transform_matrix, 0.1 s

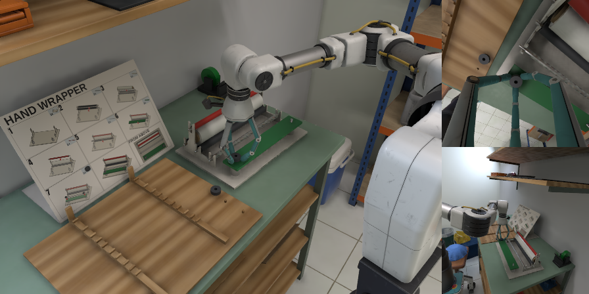R 512 -103 914, 0 1 -100, 16 -99 -1, 25, tips 0 -17 199, 16 10 199, -17 10 199. Base. Camera -79 510 1616, 57 -54 -62, -68 -73 1
matrix: 0.988 0.155 0.004 0.512 0.155 -0.988 0.007 -0.103 0.005 -0.007 -1.000 0.914; gripper: 0.025; thumb: 0.000 -0.017 0.199; index: 0.016 0.010 0.199; middle: -0.017 0.010 0.199
base: 0.000 0.000 0.000

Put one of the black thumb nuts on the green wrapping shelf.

matrix: 0.835 0.551 0.000 0.512 0.551 -0.834 0.009 -0.103 0.005 -0.008 -1.000 0.914; gripper: 0.027; thumb: 0.000 -0.019 0.199; index: 0.018 0.010 0.199; middle: -0.017 0.011 0.199
